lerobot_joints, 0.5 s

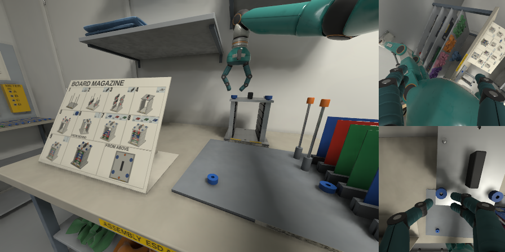R joints 67 91 -39 63 90 -107 143, 426 -611 241, 1 -1 -100, -89 -46 0, 33, tips 0 -26 145, 12 25 146, -12 24 147. L joints -53 30 52 131 -61 87 -59, 95 362 85, 40 -71 -58, 61 -27 75, 126, tips 0 75 145, 12 -74 147, -12 -74 147. Torso joints 480. Base. Head -46 16. Camera 174 -67 231, 67 -69 -28, -72 -70 0
{"right_j1.pos": 67.0, "right_j2.pos": 90.9, "right_j3.pos": -39.0, "right_j4.pos": 63.4, "right_j5.pos": 89.6, "right_j6.pos": -106.8, "right_j7.pos": 143.4, "right_grip.pos": 26, "right_thumb_x.pos": 0.0, "right_thumb_y.pos": -25.6, "right_thumb_z.pos": 145.1, "right_index_x.pos": 11.5, "right_index_y.pos": 24.7, "right_index_z.pos": 146.3, "right_middle_x.pos": -11.5, "right_middle_y.pos": 24.3, "right_middle_z.pos": 146.7, "left_j1.pos": -53.0, "left_j2.pos": 30.4, "left_j3.pos": 51.9, "left_j4.pos": 131.4, "left_j5.pos": -60.9, "left_j6.pos": 86.8, "left_j7.pos": -58.9, "left_grip.pos": 100, "left_thumb_x.pos": 0.0, "left_thumb_y.pos": 75.1, "left_thumb_z.pos": 145.4, "left_index_x.pos": 11.5, "left_index_y.pos": -74.0, "left_index_z.pos": 146.5, "left_middle_x.pos": -11.5, "left_middle_y.pos": -74.1, "left_middle_z.pos": 146.5, "t1.pos": 479.6, "forward.pos": 0.0, "left.pos": 0.0, "turn_left.pos": 0.0, "pan.pos": -45.9, "tilt.pos": 16.1}

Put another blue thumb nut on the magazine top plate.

{"right_j1.pos": 50.0, "right_j2.pos": 111.7, "right_j3.pos": -36.3, "right_j4.pos": 95.1, "right_j5.pos": 111.2, "right_j6.pos": -93.6, "right_j7.pos": 146.9, "right_grip.pos": 26, "right_thumb_x.pos": 0.0, "right_thumb_y.pos": -25.6, "right_thumb_z.pos": 145.2, "right_index_x.pos": 11.5, "right_index_y.pos": 24.7, "right_index_z.pos": 146.1, "right_middle_x.pos": -11.5, "right_middle_y.pos": 24.8, "right_middle_z.pos": 146.4, "left_j1.pos": -52.9, "left_j2.pos": 30.4, "left_j3.pos": 51.8, "left_j4.pos": 131.4, "left_j5.pos": -60.9, "left_j6.pos": 86.8, "left_j7.pos": -58.8, "left_grip.pos": 100, "left_thumb_x.pos": 0.0, "left_thumb_y.pos": 75.1, "left_thumb_z.pos": 145.4, "left_index_x.pos": 11.5, "left_index_y.pos": -74.0, "left_index_z.pos": 146.5, "left_middle_x.pos": -11.5, "left_middle_y.pos": -74.0, "left_middle_z.pos": 146.5, "t1.pos": 479.6, "forward.pos": -0.1, "left.pos": 0.0, "turn_left.pos": 0.0, "pan.pos": -45.9, "tilt.pos": 16.1}
